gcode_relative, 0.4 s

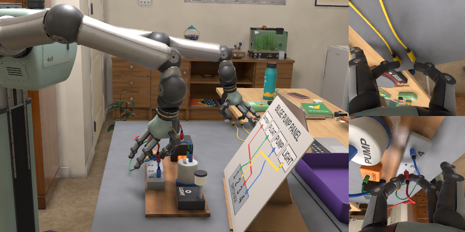R 596 -216 94, -23 24 -94, -71 -70 -1, 5, tips 0 -12 144, 23 78 145, 0 11 146, -23 78 145. L 730 483 25, 19 22 -96, -97 21 -14, 26, tips 0 23 129, 23 -96 135, 0 -21 131, -23 -101 131. Base. Camera 953 -1317 551, -26 92 -28, 96 28 3

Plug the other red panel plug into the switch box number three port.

T1 G91 G1 X0.3 Y0.6 Z-2.7 A-0.9 B0.8 C0.0 S0.0
T2 G91 G1 X-0.3 Y0.0 Z-0.6 A0.0 B0.0 C0.0 S26.6
